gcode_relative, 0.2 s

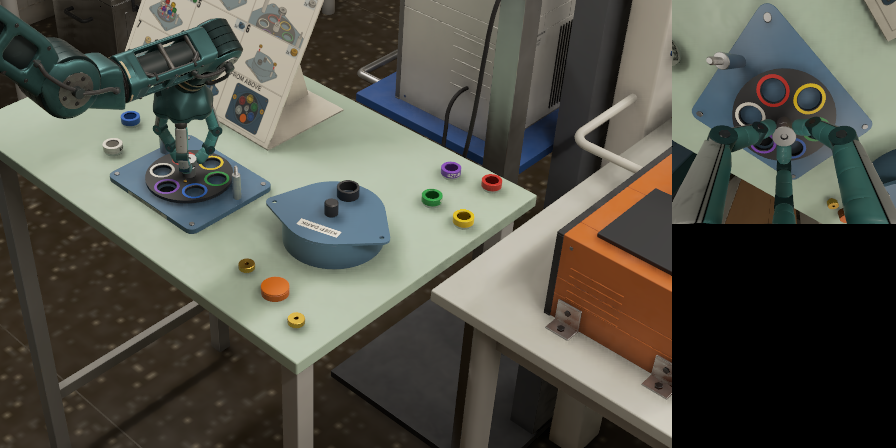R 520 106 932, 0 0 -100, 38 -92 0, 23, tips 0 -19 152, 17 10 152, -17 10 151. Base. Camera -207 -1254 1979, 48 63 -61, 80 -60 1

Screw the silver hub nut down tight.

G91 G1 X0.1 Y-0.3 Z0.4 A-0.1 B0.0 C-23.4 S7.5
M100 (thumb) 0.0 1.2 -0.7
M100 (middle) -0.1 -0.1 0.1
